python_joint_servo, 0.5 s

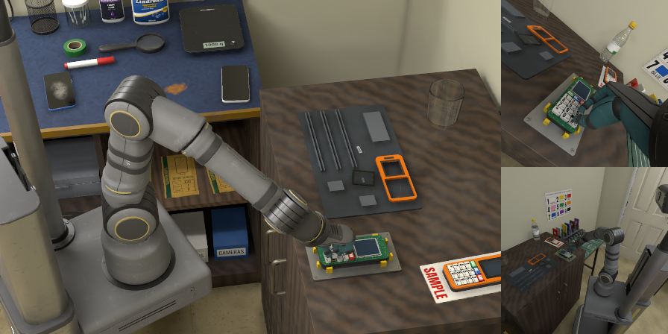R joints 22 2 -29 126 51 31 -62, 370 -241 45, 7 16 -98, 91 -42 0, 0, tips 13 31 105, 13 50 106, 6 37 57. Torso joints 492. Base. Camera -300 -1044 1305, 37 61 -70, 85 -53 -1
arm.servo_j([0.381, 0.035, -0.507, 2.198, 0.885, 0.547, -1.087])
arm.gripper.move(0.000)
arm.move_thumb(0.013, 0.031, 0.105)
arm.move_index(0.013, 0.050, 0.106)
arm.move_middle(0.006, 0.037, 0.057)
torso.move(0.492)
base.move(0.000, 0.000, 0.000)

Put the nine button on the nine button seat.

arm.servo_j([0.380, 0.035, -0.506, 2.206, 0.894, 0.531, -1.084])
arm.move_thumb(0.013, 0.034, 0.104)
arm.move_index(0.014, 0.046, 0.104)
arm.move_middle(0.006, 0.037, 0.059)
